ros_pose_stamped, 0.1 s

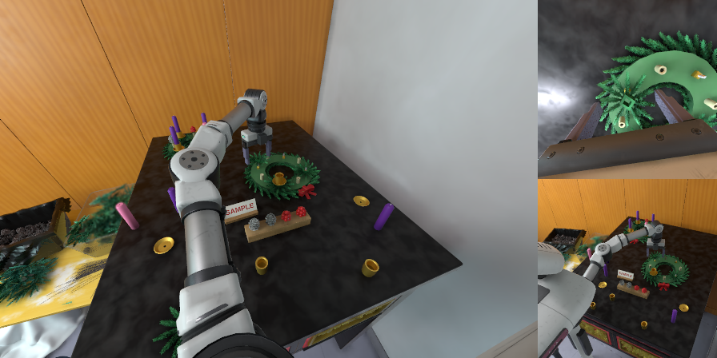R 881 -188 77, 0 0 -100, 30 -95 1, 92. Base. Head -18 38. Camera 252 -27 472, 75 -25 -62, -31 -95 0
pose: {position: {x: 0.8811, y: -0.1879, z: 0.0773}, orientation: {x: 0.989, y: 0.151, z: 0.002, w: 0.003}}
gripper: {position: 0.0919}
base: {forward: 0.0000, left: 0.0000, turn_left: 0.000}
head: {pan: -0.318, tilt: 0.665}

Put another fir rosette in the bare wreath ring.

pose: {position: {x: 0.8831, y: -0.1880, z: 0.0727}, orientation: {x: 0.987, y: 0.157, z: -0.006, w: -0.021}}
gripper: {position: 0.0889}
base: {forward: -0.0001, left: 0.0000, turn_left: 0.000}
